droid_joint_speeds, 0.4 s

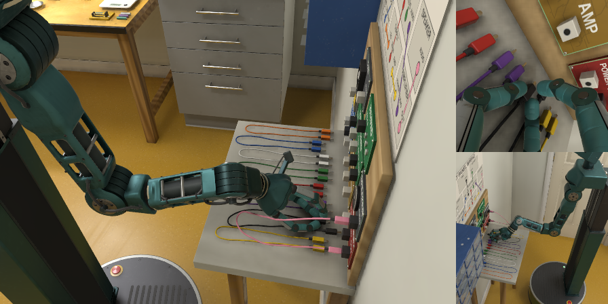R joints 5 5 103 31 -72 48, 588 -5 19, 83 -17 -53, 9 -90 43, 15, tips 0 -16 152, 14 8 152, -13 8 152. Torso joints 649. Camera 447 -539 746, -6 72 -69, 100 3 -6

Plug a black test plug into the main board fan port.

[0.00, -0.01, -0.03, 0.00, 0.03, -0.02, 0.95, 0.000, 0.006, -0.003, -0.009, -0.005, -0.004, 0.010, -0.005, -0.005, 0.000]
